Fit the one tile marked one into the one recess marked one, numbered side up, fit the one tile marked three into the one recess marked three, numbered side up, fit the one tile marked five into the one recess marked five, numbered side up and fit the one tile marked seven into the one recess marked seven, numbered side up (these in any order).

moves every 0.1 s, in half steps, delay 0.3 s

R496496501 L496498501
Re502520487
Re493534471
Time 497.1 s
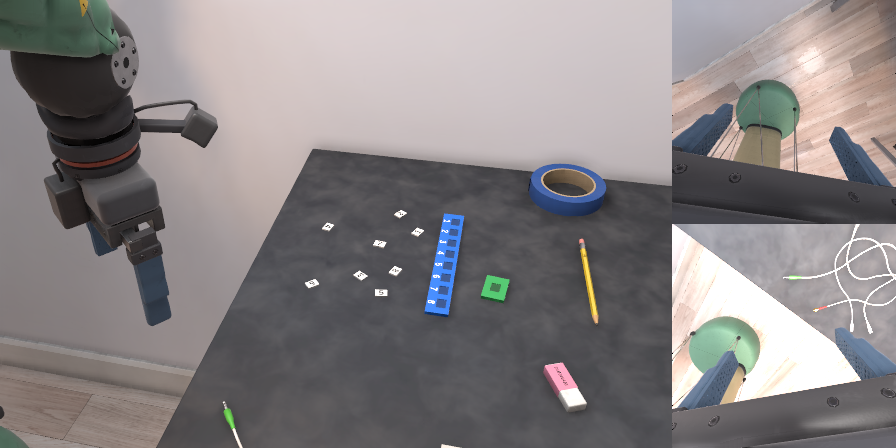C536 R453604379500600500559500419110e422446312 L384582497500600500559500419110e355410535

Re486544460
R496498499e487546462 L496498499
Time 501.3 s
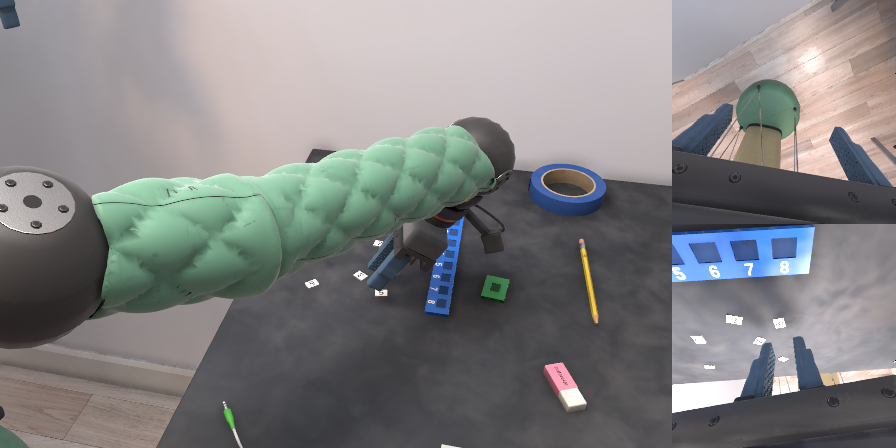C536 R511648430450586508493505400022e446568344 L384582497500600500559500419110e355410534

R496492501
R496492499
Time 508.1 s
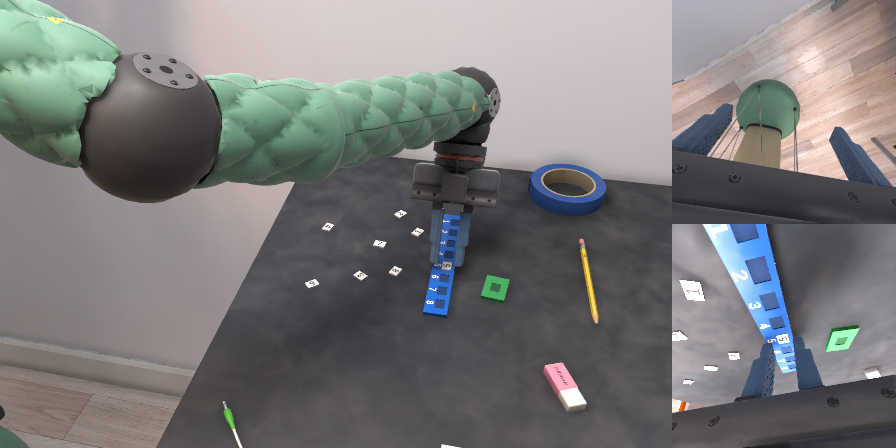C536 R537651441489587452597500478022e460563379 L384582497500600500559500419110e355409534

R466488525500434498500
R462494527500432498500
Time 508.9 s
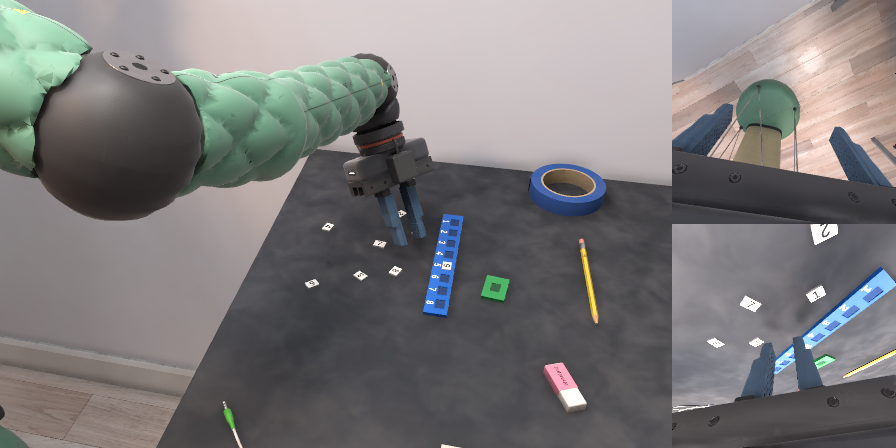C536 R524648450531587462581497558022e459557363 L384582497500600500559500419110e355410534

R473504517502452500500
R482502512502468500500
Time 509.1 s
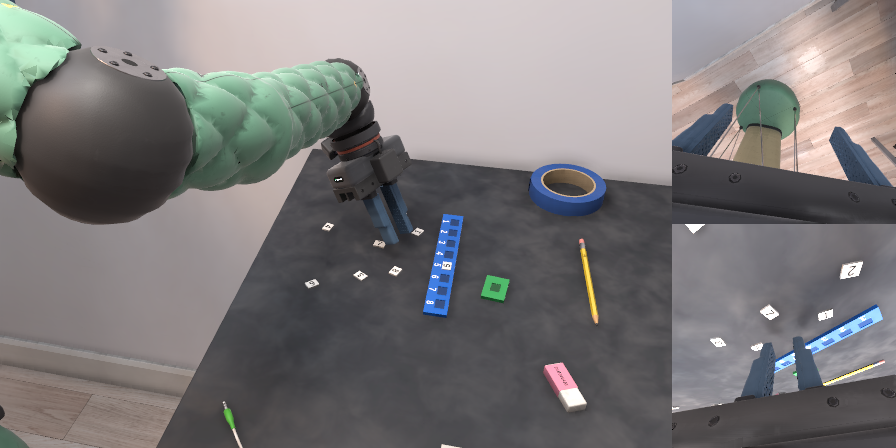C536 R521649453541587471563496578022e459554359 L384582497500600500559500419110e355410534

R491500506502484500500
R496498501
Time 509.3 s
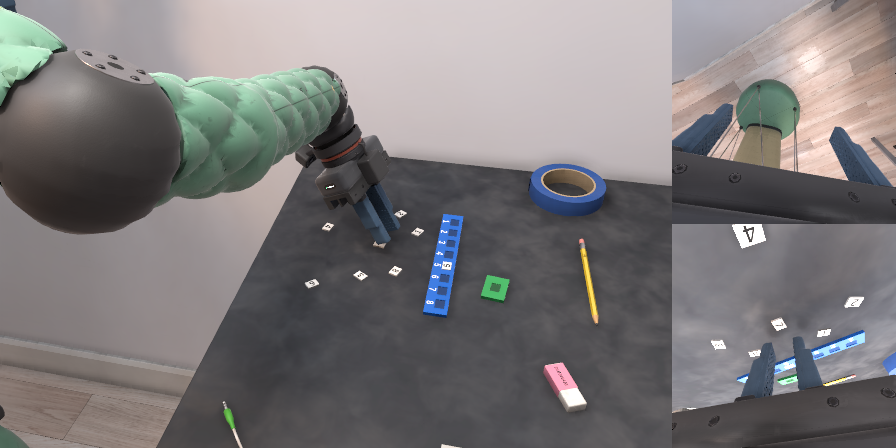C536 R517650455547587482544495590022e458553355 L384582497500600500559500419110e355410534

hold
hold
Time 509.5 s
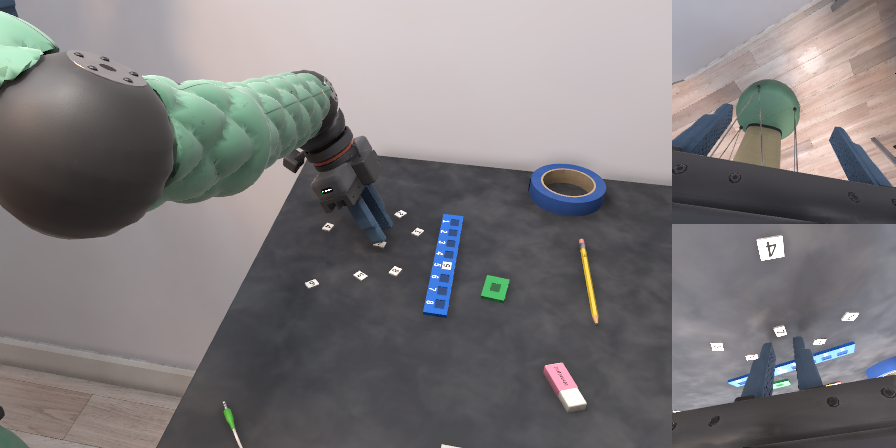C536 R516650456548587487535495593022e457552352 L384582497500600500559500419110e355410534

R498504500
R498512500
R496512501
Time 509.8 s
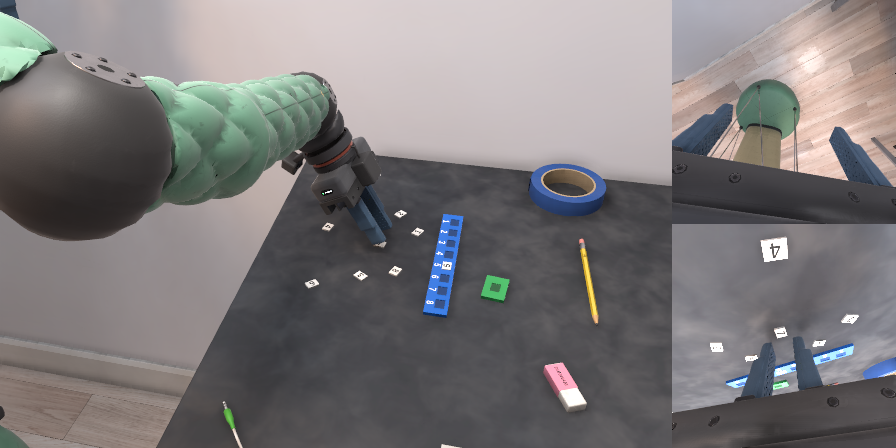C536 R516650456548587487535494594022e457552352 L384582497500600500559500419110e355410534

R498508500
R498504500
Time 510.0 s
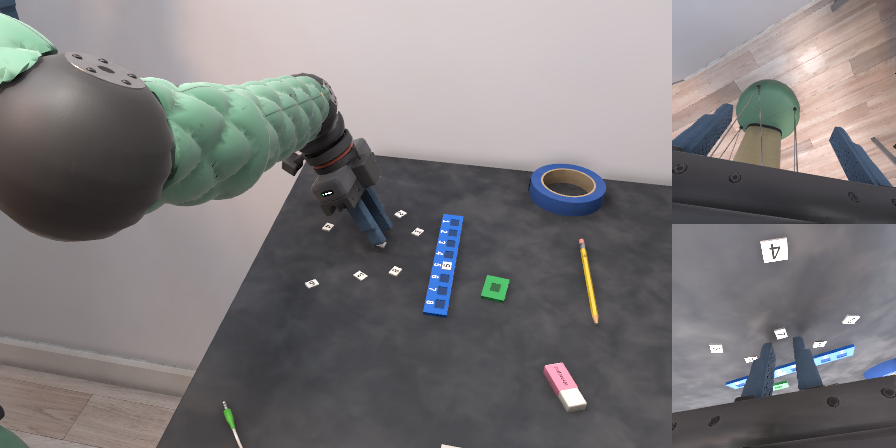C536 R516651456548587487535494594022e457552352 L384582497500600500559500419110e355410534

hold
R498498500
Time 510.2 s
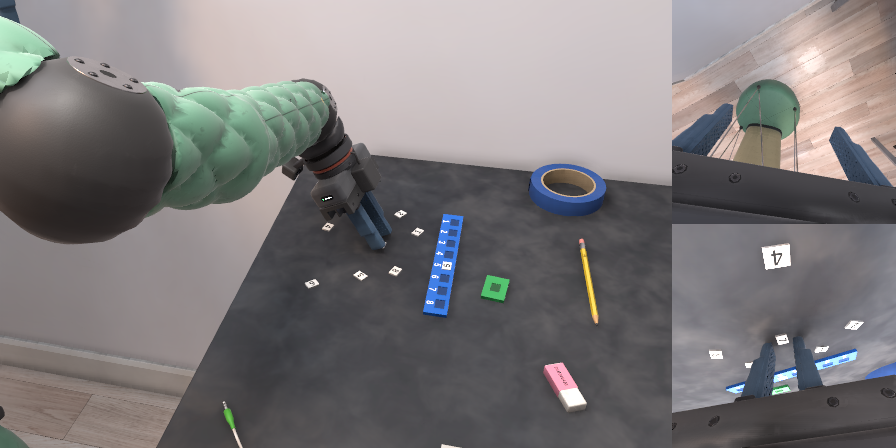C536 R516653456548587487535494594022e457553352 L384582497500600500559500419110e355410534

R498498500500500500478
hold
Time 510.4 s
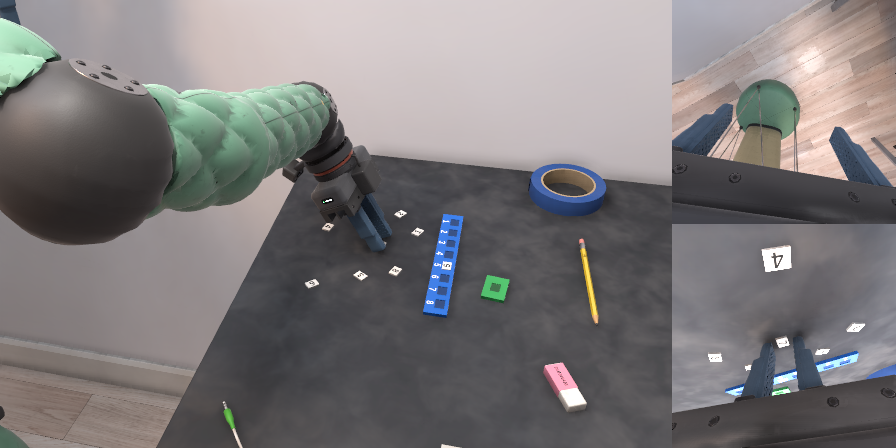C536 R516654456548587487535494594022e457554353 L384582497500600500559500419110e355410534

hold
hold
hold
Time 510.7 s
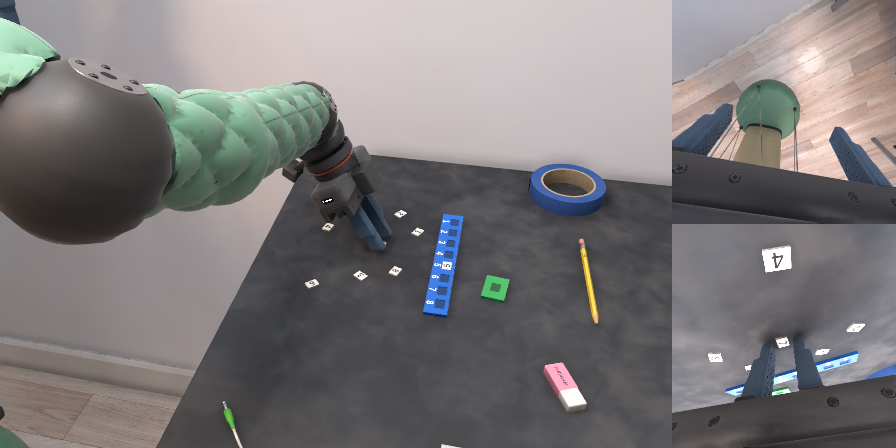C536 R516654456548587487535494594016e457554353 L384582497500600500559500419110e355410534

hold
R498492500
R498486498
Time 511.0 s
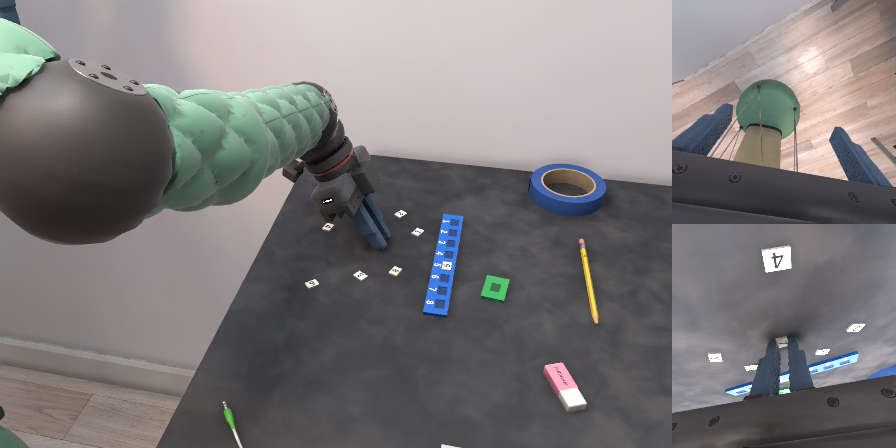C536 R516654456548587487535494594011e457554353 L384582497500600500559500419110e355410534

R501480494500510500500
R506476487498524500500
R516478475498542502500e509502525
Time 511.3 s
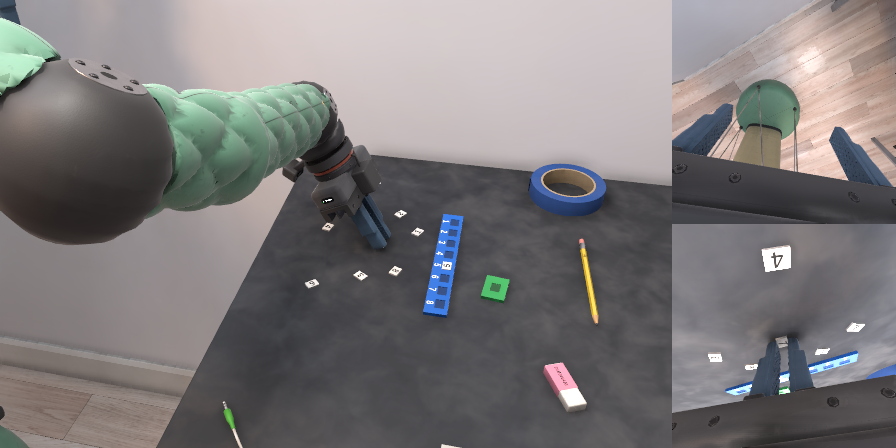C536 R516653456548587487535494594011e457553353 L384582497500600500559500419110e355410534

R522480463498556502500
R525484457499566504500
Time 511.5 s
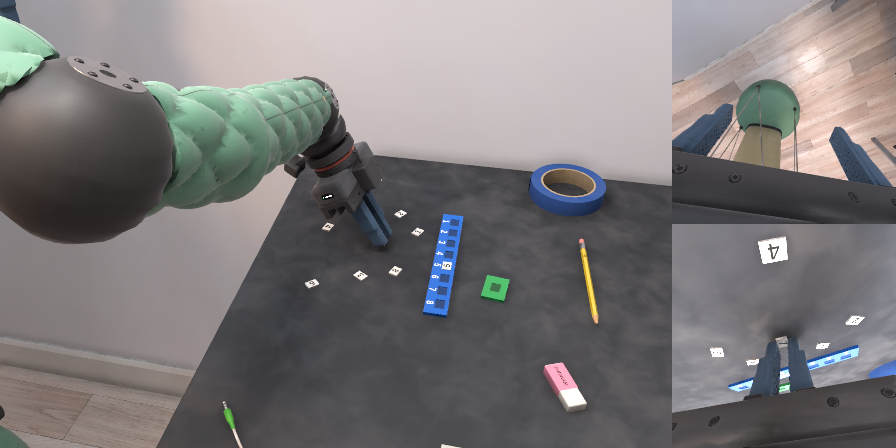C536 R517652455547587485540494592011e457553352 L384582497500600500559500419110e355410534

R524490455499570504500
R526494454501572504500
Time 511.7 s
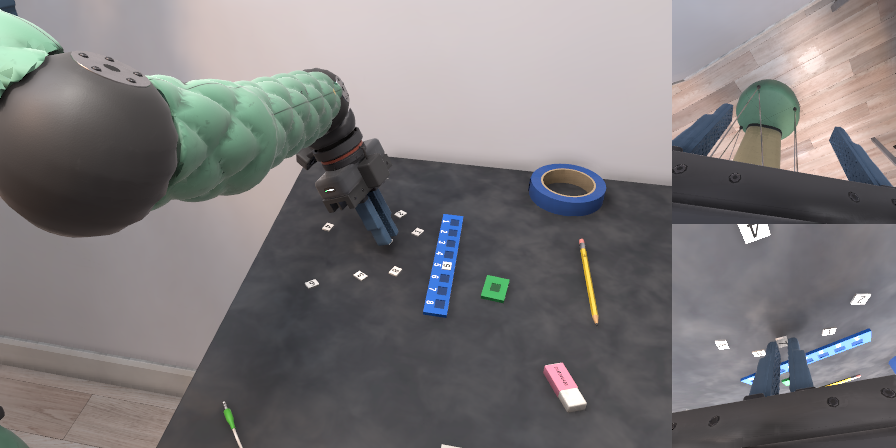C536 R519650452543587477555495584011e458553354 L384582497500600500559500419110e355410534

R528496452500572502500
R528498452500574502500
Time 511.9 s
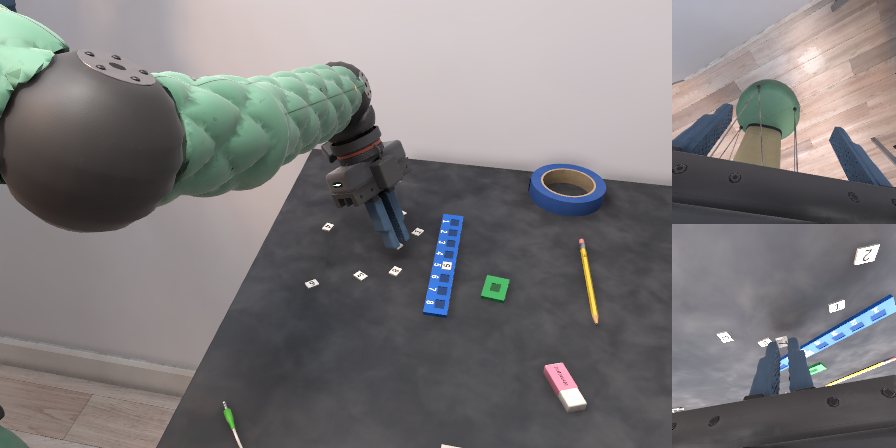C536 R522649447534588467574496567011e458553356 L384582497500600500559500419110e356410534

R526500454501570504500e505516536
R524502455503568504500e506512533
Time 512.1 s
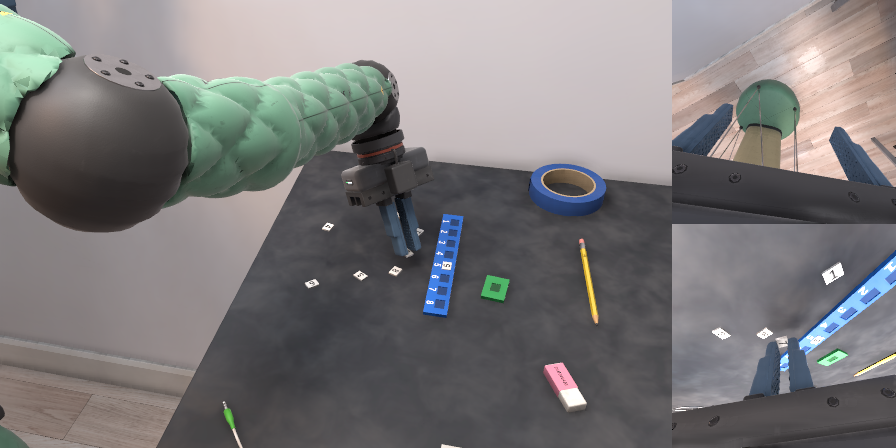C536 R525649442523588459589497545011e458555358 L384582497500600500559500419110e356410534

R523502461502562502500e502518532
R515504471502548500500e499520527
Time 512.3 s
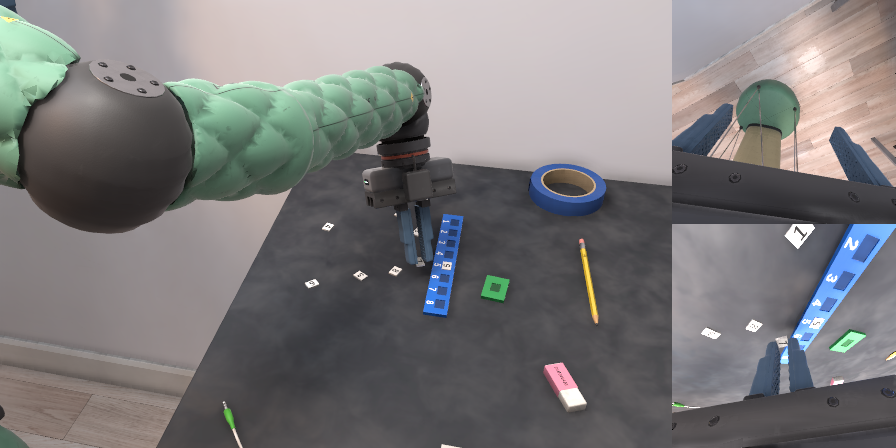C536 R528649438511589455598498520011e458557360 L384582497500600500559500419110e355410534

R509504480502532500500
R504500487500516500500
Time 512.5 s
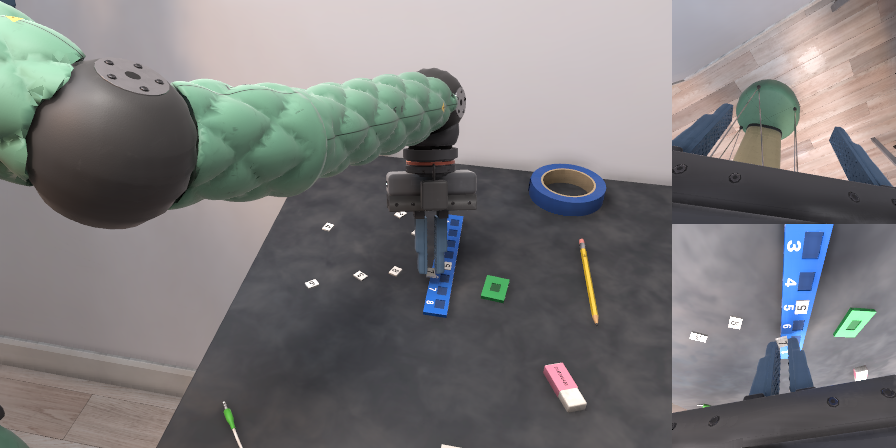C536 R531649433498589455600500495011e459557362 L384582497500600500559500419110e355410534

hold
R498496500
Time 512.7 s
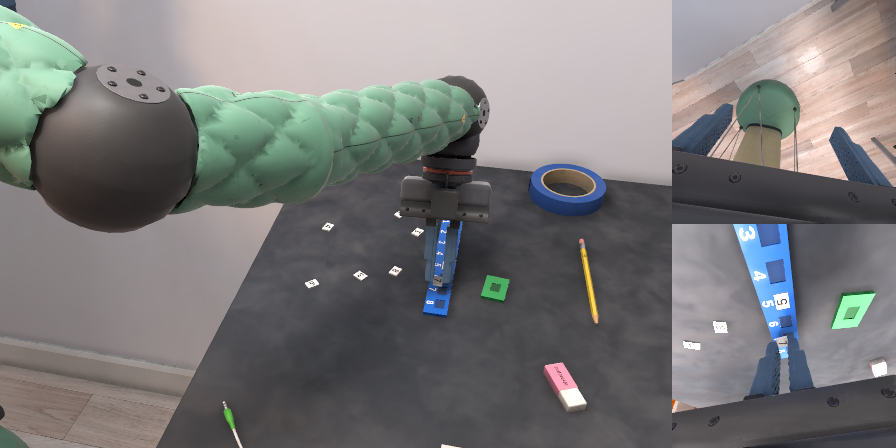C536 R533651430491590456598500479011e458559363 L384582497500600500559500419110e355410534

hold
hold
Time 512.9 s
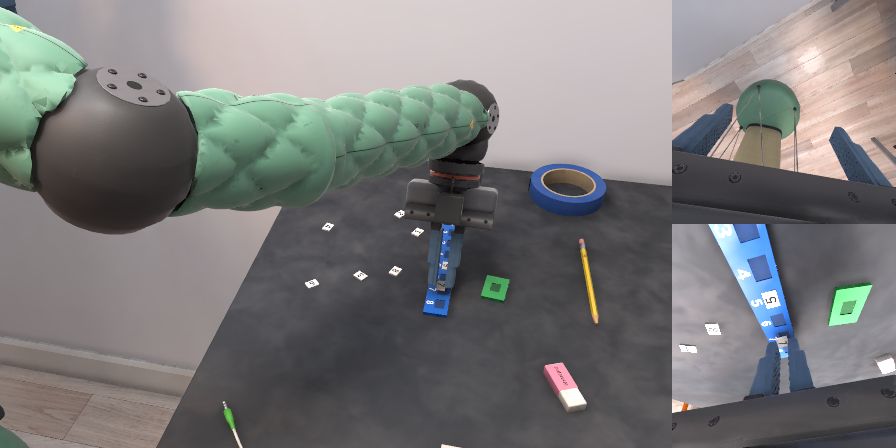C536 R533651429488589457597500475011e458559364 L384582497500600500559500419110e355410534

hold
R498500500
R498502500500502500500
R498504500
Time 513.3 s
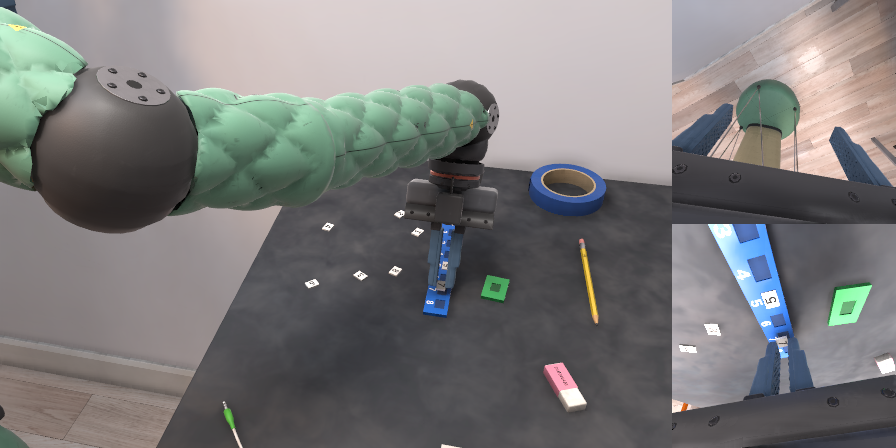C536 R533651429489589457597500475011e458559364 L384582497500600500559500419110e355410534

R498502500
R498500498
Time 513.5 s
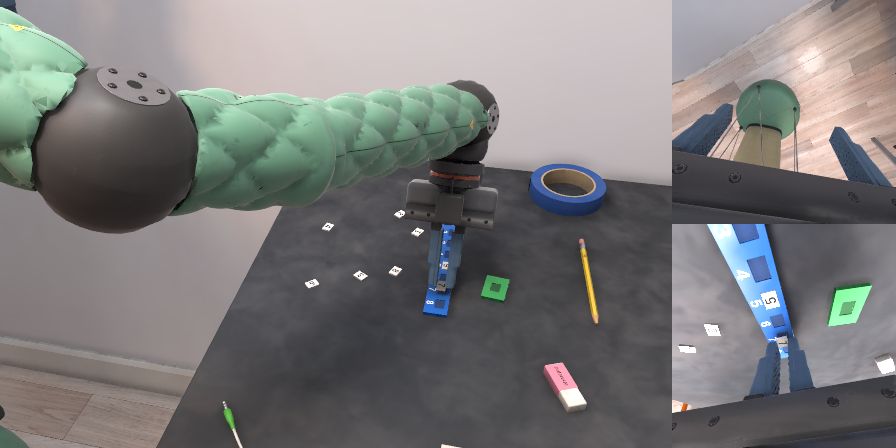C536 R533651429489589457597500475011e458559364 L384582497500600500559500419110e355410534

hold
R499498496
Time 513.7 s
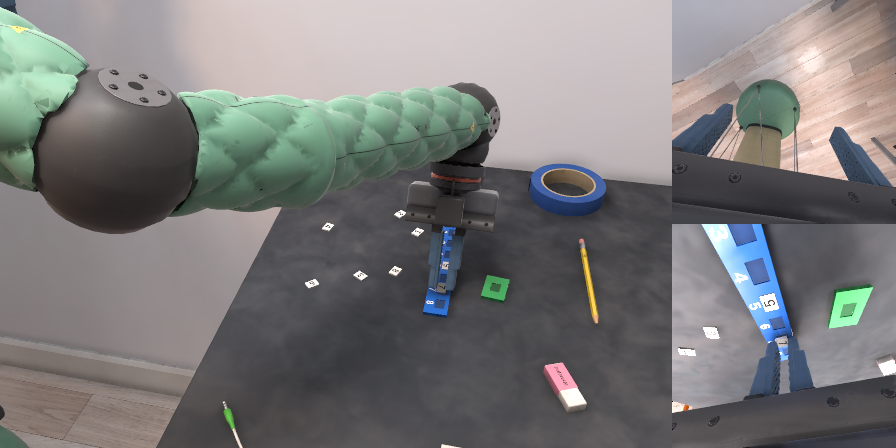C536 R534652429488589457597500474011e458560364 L384582497500600500559500419110e355410534

hold
R500496498496500501500
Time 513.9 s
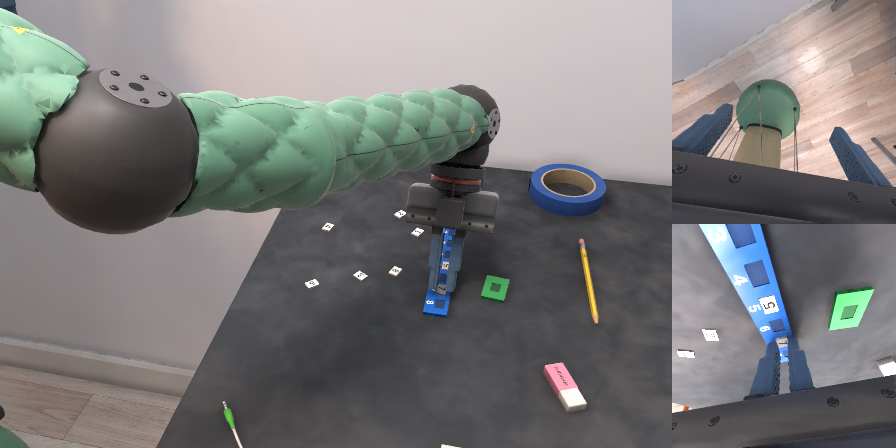C536 R534653429488589457597500474011e458560365 L384582497500600500559500419110e355410534

R498496500490500502500
hold
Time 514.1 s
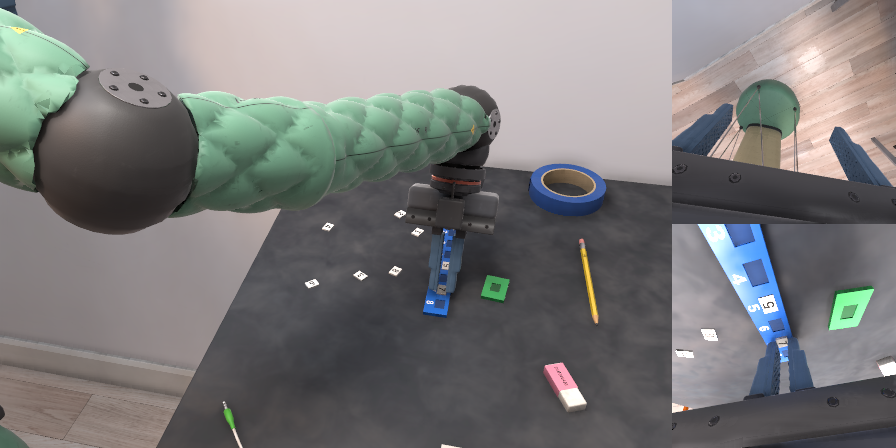C536 R534653429488589457597500474011e458560364 L384582497500600500559500419110e355410534

hold
R498496498
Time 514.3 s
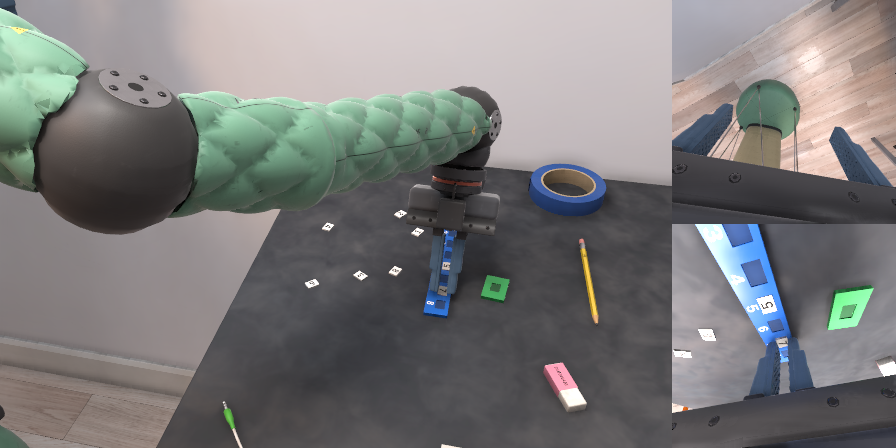C536 R534653428488589456597500474011e458560365 L384582497500600500559500419110e355410534

hold
R498496498500500500511
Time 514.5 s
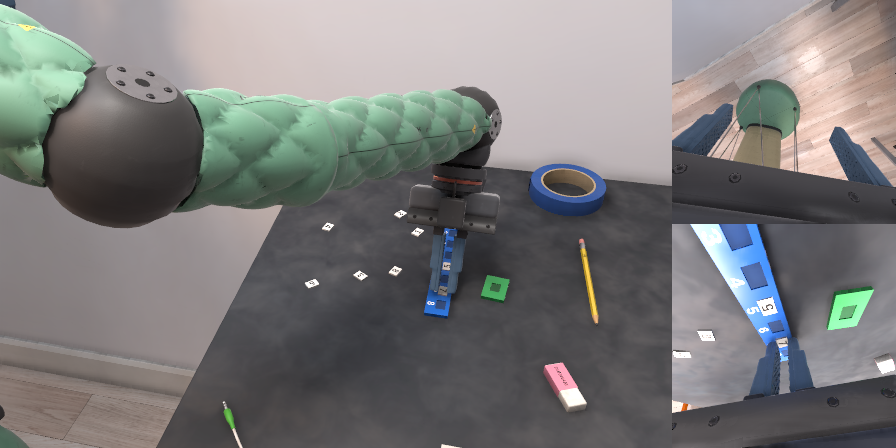C536 R534653429487587453597500474011e459560367 L384582497500600500559500419110e355410534

hold
hold
hold
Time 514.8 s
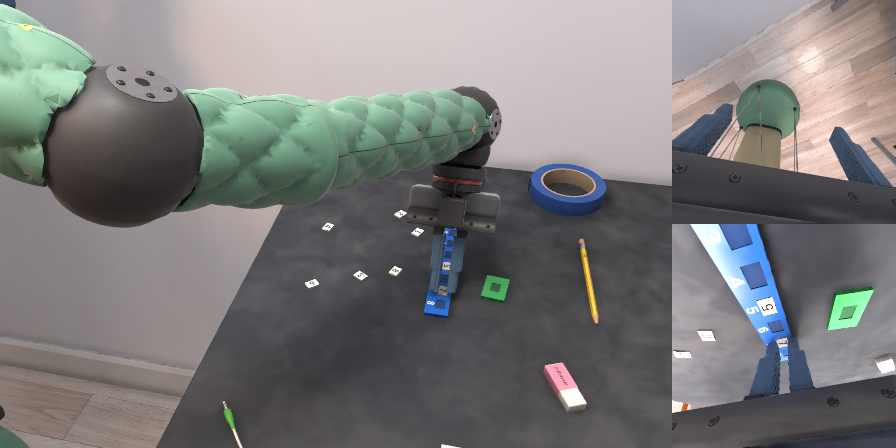C536 R534653428487587453597500474011e459560367 L384582497500600500559500419110e355410534

hold
hold
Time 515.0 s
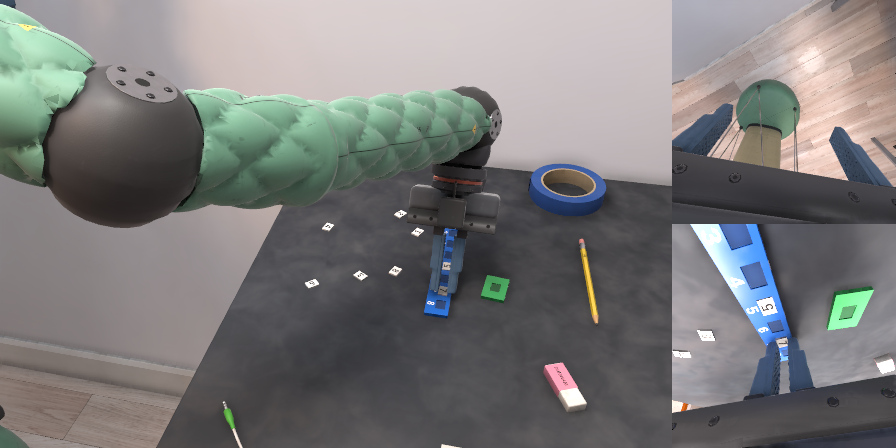C536 R534653428487587453597500474017e459560367 L384582497500600500559500419110e355410534

R496492501
R494486501500498500500
R485478505500486498500
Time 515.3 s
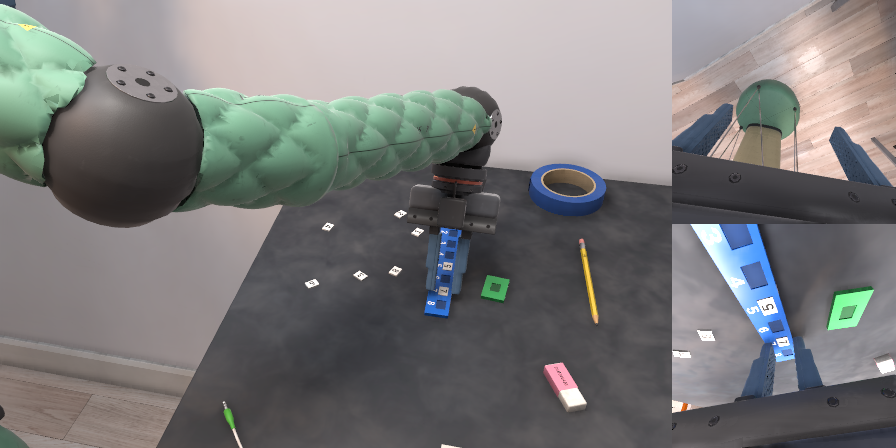C536 R534653428487587453597500474022e459560367 L384582497500600500559500419110e355410534

R474474511500470498500
R456478516500452498500
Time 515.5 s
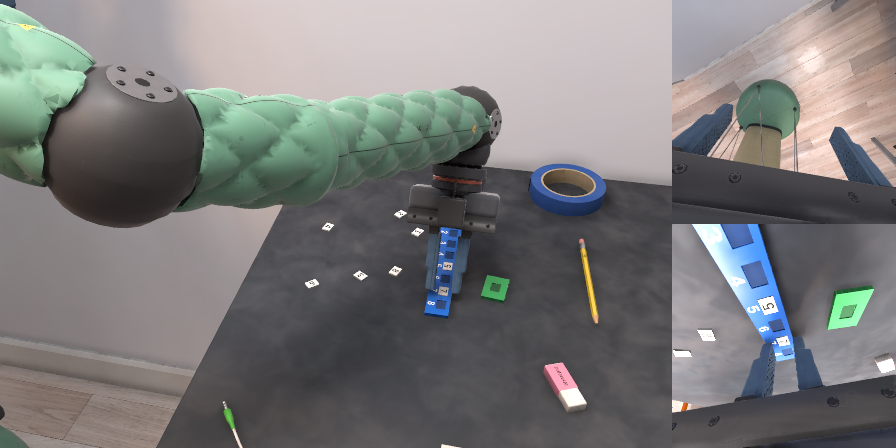C536 R534652428487587453597500474022e459560367 L384582497500600500559500419110e355410534

R443484521499438496500
R437494524499430496500
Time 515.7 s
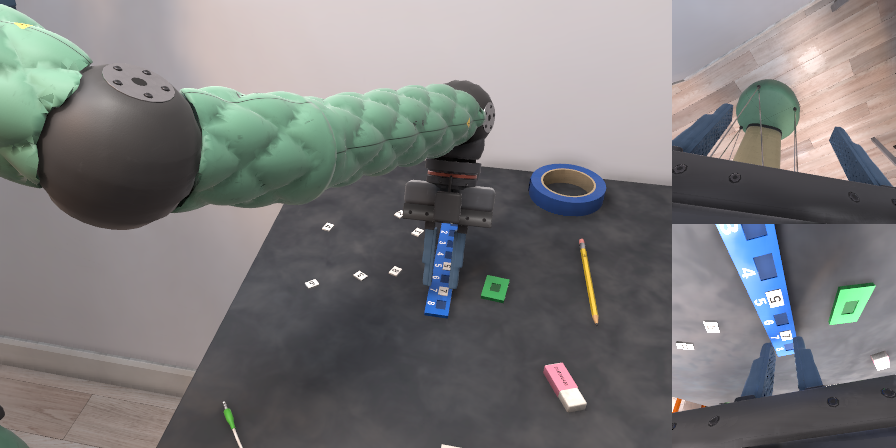C536 R532650429491587452598500481022e459559365 L384582497500600500559500419110e355410534

R436498526499428496500e494484467
R437504524499430496500
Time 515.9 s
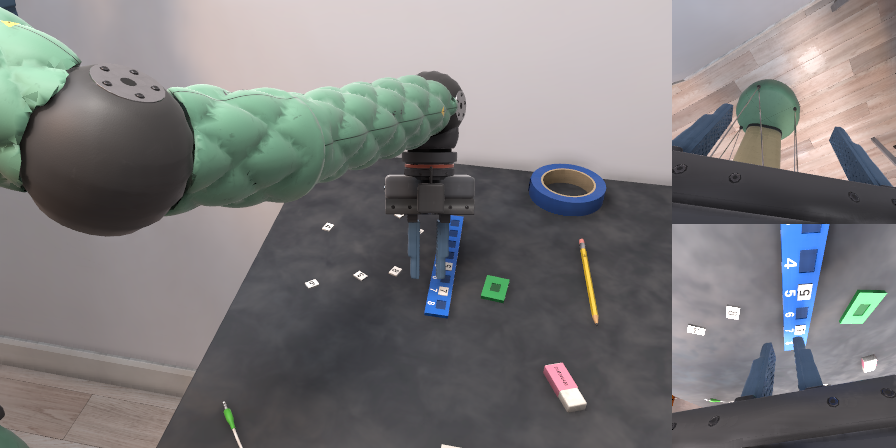C536 R527648431501587451600499500022e458558361 L384582497500600500559500419110e355409534

R437506524502432498500
R450506517502446498500
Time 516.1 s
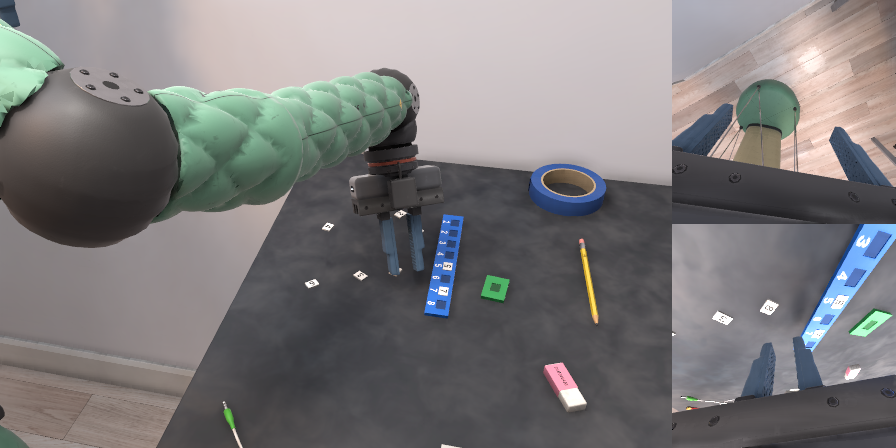C536 R521648433516587453596497527022e457556355 L384582497500600500559500419110e355410534

R464504515502460498500
R479502508500480500500
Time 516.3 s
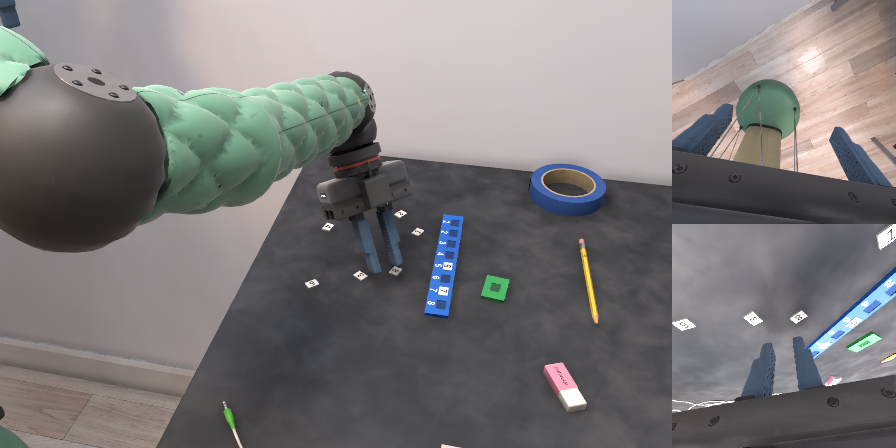C536 R514649436529587459586496551022e456553350 L384582497500600500559500419110e355410534

R493500503500494500500
hold
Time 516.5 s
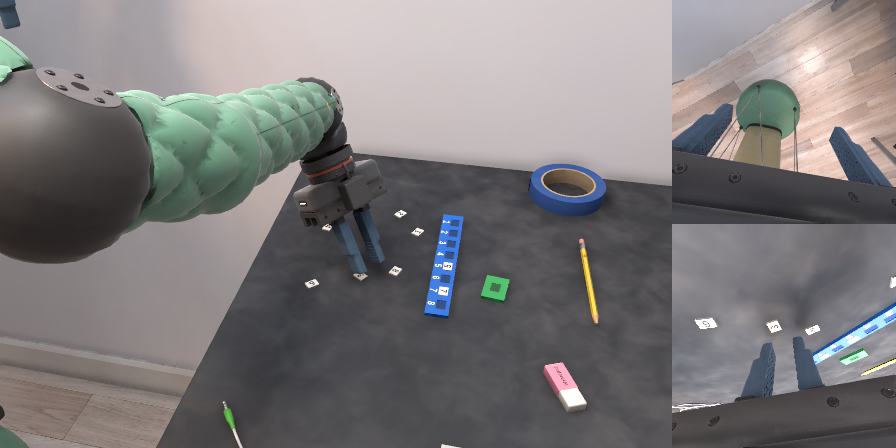C536 R510650438537586466575494566022e455552346 L384582497500600500559500419110e355410534

hold
R496502499
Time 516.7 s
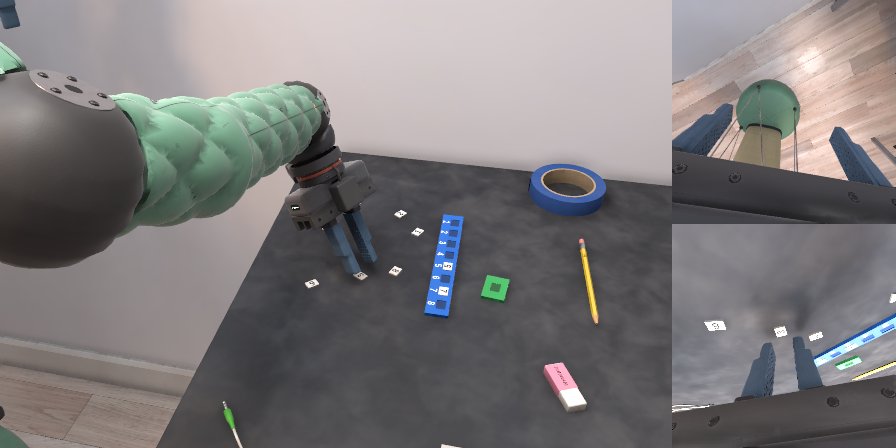C536 R508650438538586467571495570022e454552345 L384582497500600500559500419110e355410534

R496510499
R498512500
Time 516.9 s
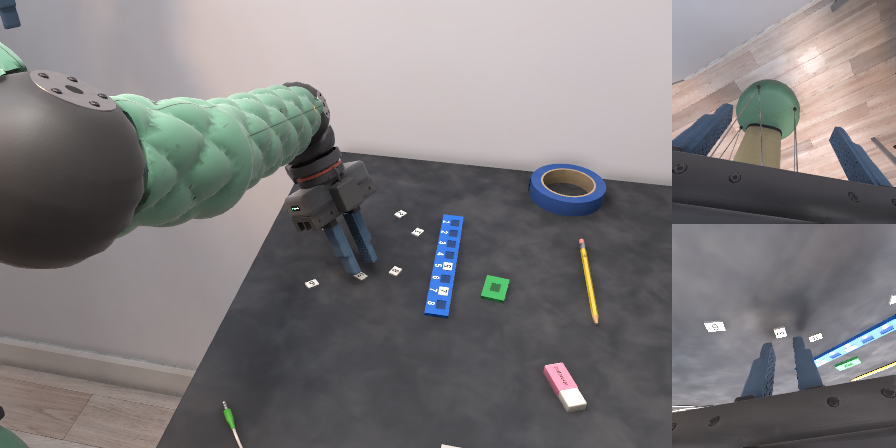C536 R508651439539586468571494570022e454552345 L384582497500600500559500419110e355410534

R498510500
R498506500
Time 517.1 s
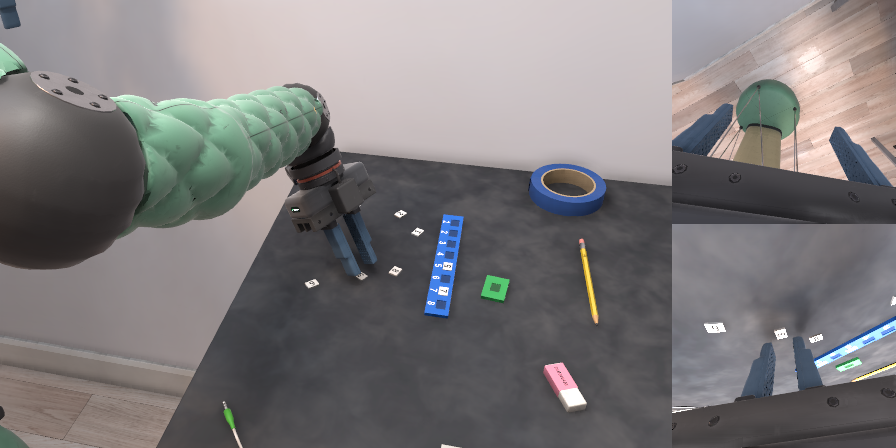C536 R508651438538587468571494570022e454552345 L384582497500600500559500419110e355410534

hold
R498498500
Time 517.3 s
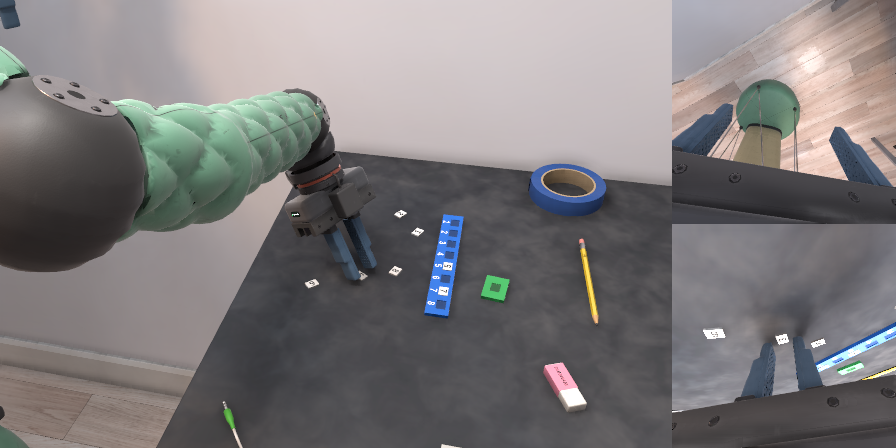C536 R508653438538587468571494570022e454553345 L384582497500600500559500419110e355410534

R498498500500500500478
hold
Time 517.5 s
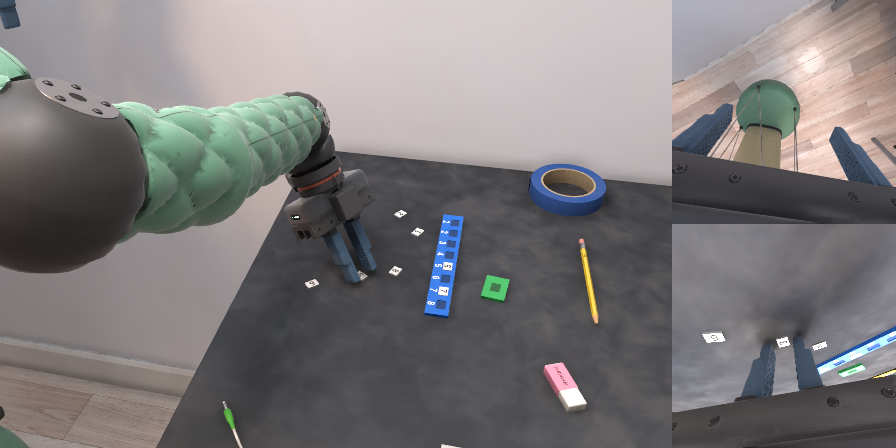C536 R508654438538587468571495570022e454553346 L384582497500600500559500419110e355410534

hold
hold
hold
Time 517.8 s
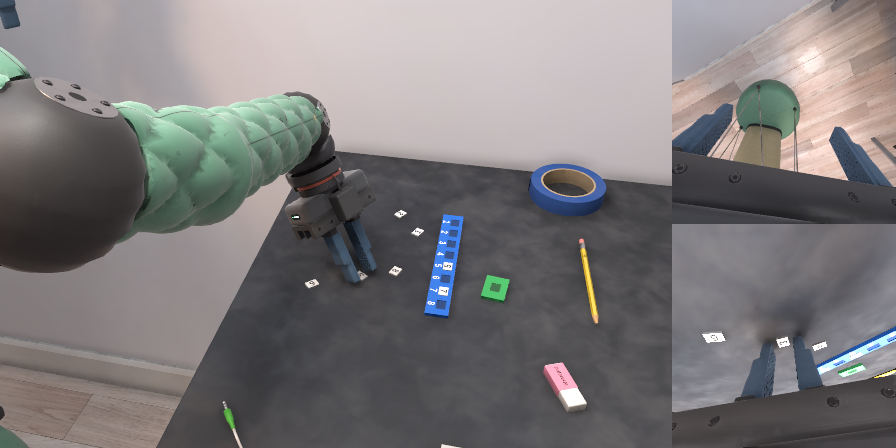C536 R508654438538587468571495570016e454554346 L384582497500600500559500419110e355410534

hold
R498492500
R500486502500502500500
R514478508500514500500
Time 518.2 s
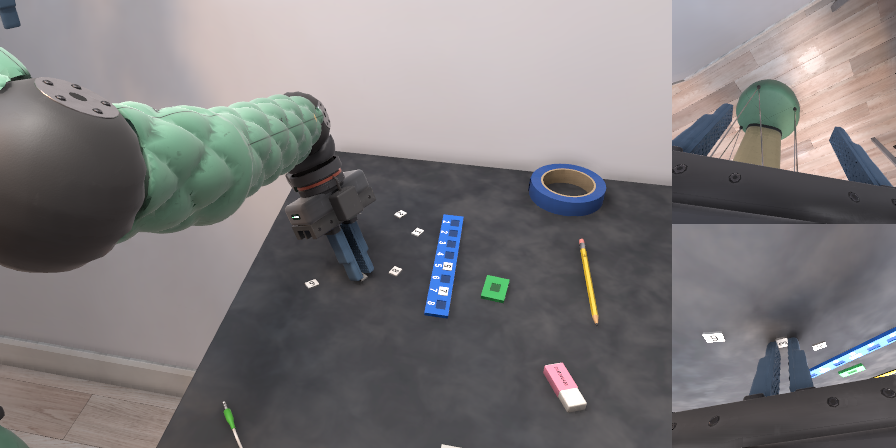C536 R508654438538587468571495570011e454554346 L384582497500600500559500419110e355410534

R529472515500530502500
R548474526501548504500
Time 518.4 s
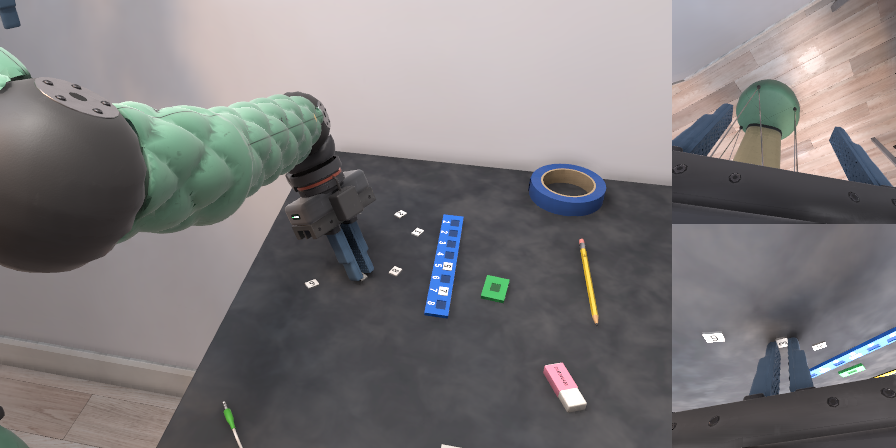C536 R508654438538587468571495570011e454553346 L384582497500600500559500419110e355410534

R563482533501560504500e528524595
R572488539501568504500
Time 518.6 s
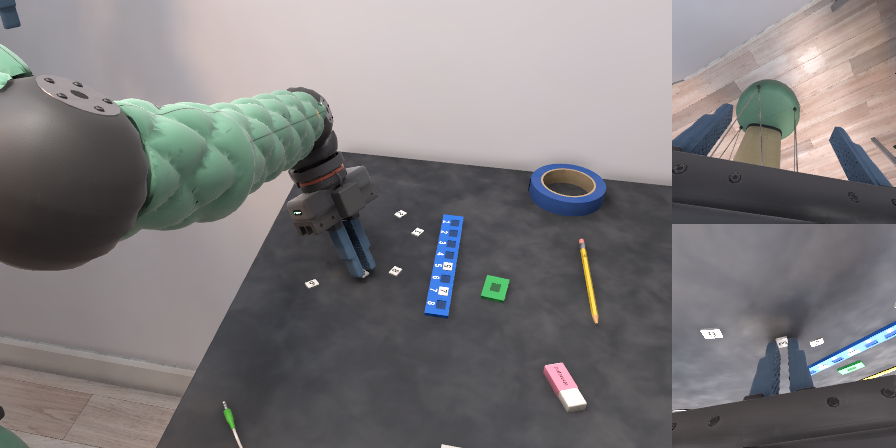C536 R509652439537587466574495567011e454553347 L384582497500600500559500419110e355410534

R576492539503570504500
R572498536505570503500
